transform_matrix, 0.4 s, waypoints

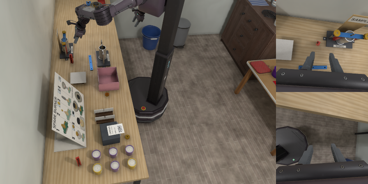R 282 -172 930, 36 8 -93, 75 -62 24, 50. L 475 422 1030, 36 17 -92, 62 -77 10, 40. Base. Camera -516 1439 2105, 25 -59 -77, -88 -48 9
right matrix: 0.559 0.745 0.364 0.282 0.777 -0.624 0.084 -0.172 0.290 0.236 -0.928 0.930; gripper: 0.050
left matrix: 0.694 0.625 0.358 0.475 0.608 -0.775 0.173 0.422 0.386 0.098 -0.917 1.030; gripper: 0.040
base: 0.000 0.000 0.000

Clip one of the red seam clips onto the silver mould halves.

right matrix: 0.559 0.745 0.364 0.282 0.777 -0.624 0.083 -0.172 0.289 0.236 -0.928 0.930
left matrix: 0.112 0.929 0.353 0.495 0.966 -0.185 0.181 0.445 0.233 0.321 -0.918 0.978
